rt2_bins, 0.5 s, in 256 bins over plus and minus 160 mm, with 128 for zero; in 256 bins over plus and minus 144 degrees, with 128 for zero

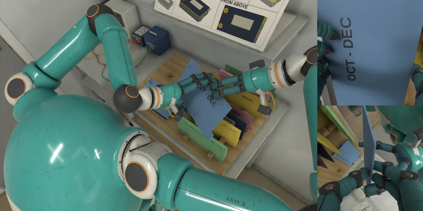R 316 -301 327, -13 79 -60, -65 39 66, 1, tips 0 -10 145, 12 9 147, -12 9 146. L 318 -241 279, 69 -48 -54, -39 38 -84, 126, tips 0 73 146, 12 -73 146, -12 -72 146. Base. Camera -37 -397 786, 44 40 -81, 49 -86 -16

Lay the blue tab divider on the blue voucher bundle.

0 128 128 128 128 128 128 216 128 121 128 128 134 128 128 134 128 128 128 128 128 128 128 26 128 126 128 128 128 128 128 128 128 128 128 128
